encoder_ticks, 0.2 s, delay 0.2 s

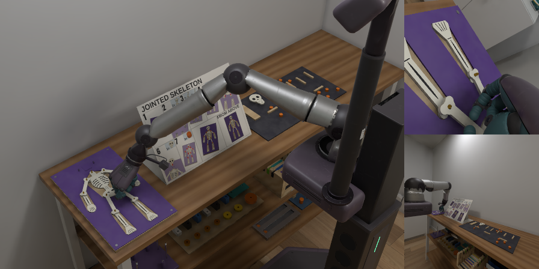R joints -24 80 42 55 -21 29 -65, 517 522 22, 22 0 -98, -22 97 -5, 3, tips 18 33 107, 19 56 108, 7 45 62, -10 42 56, -22 42 51. Torso joints 737. Base. Camera -564 1105 1364, 57 -49 -66, -65 -76 0
1770,2962,2521,2670,1806,2376,1307,3,18,33,107,19,56,108,7,45,62,-10,42,56,-22,42,51,737,0,0,2048

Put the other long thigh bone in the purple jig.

1769,2967,2521,2669,1805,2373,1306,0,18,37,104,19,51,106,7,45,62,-10,42,57,-21,42,51,737,0,0,2048
